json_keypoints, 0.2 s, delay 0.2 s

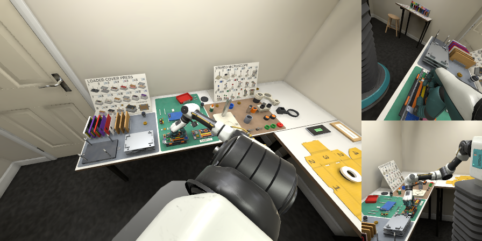R 359 -364 823, -18 12 -98, 57 82 0, 17, tips 17 24 106, 17 69 107, 6 44 74, -10 40 66, -21 39 60. Base. Head -47 49. Camera 49 -62 1504, 45 -48 -76, -73 -69 0
{"arm": {"points": [379.7, -377.8, 940.2, 348.2, -379.2, 822.9, 369.2, -348.6, 822.8], "thumb": [17.3, 24.4, 105.9], "index": [17.0, 69.2, 107.3], "middle": [6.4, 43.8, 74.2], "ring": [-9.9, 40.0, 66.3], "little": [-21.3, 39.2, 59.7]}, "base": [0.0, 0.0, 0.000], "head": [-0.812, 0.850]}

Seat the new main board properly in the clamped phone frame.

{"arm": {"points": [382.3, -376.3, 950.7, 346.9, -379.0, 833.5, 380.1, -343.1, 832.9], "thumb": [15.3, 16.4, 106.9], "index": [16.0, 77.2, 107.3], "middle": [6.4, 43.8, 74.1], "ring": [-10.0, 40.0, 66.5], "little": [-20.9, 39.0, 59.6]}}
